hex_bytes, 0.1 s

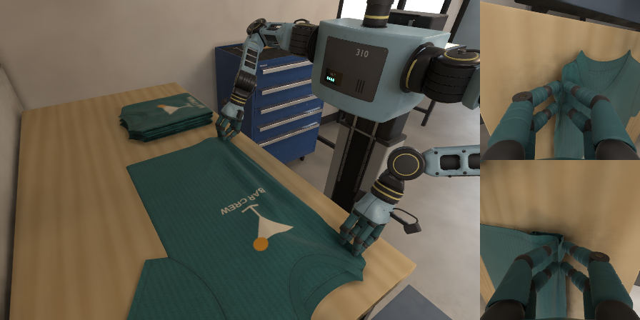R -61 523 902, -36 90 -24, 76 43 49, 1, tips 18 -8 132, 19 9 132, -19 8 132, -19 -9 132. L 265 522 396, -37 90 -24, -76 -44 -49, 1, tips 19 11 131, 19 -7 131, -19 -8 131, -19 9 132. Base. Camera 546, 0 58 82, 100 0 0

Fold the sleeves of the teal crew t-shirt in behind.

8008007FB800800800FFF7FF7EF80C80081881580081F81A8007EB81580080080080B7F47FBFFF80081580A8007E78198007E7815800812818800800800
